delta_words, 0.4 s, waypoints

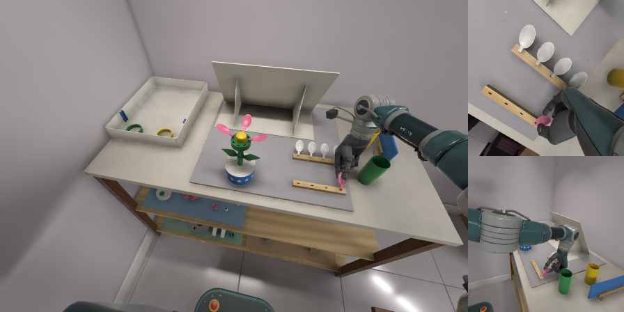R 350 524 345, -17 58 -79, 11 81 57, 9, tips 15 29 124, 16 64 126, 6 44 74, -10 41 66, -21 40 59. Base. Camera 576, 0 78 63, 100 0 0

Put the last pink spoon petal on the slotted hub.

R left 1 down 2 near 2 tipaway 0 close 6t500505500i500494500m500500500r500500500l500500500 B500500500
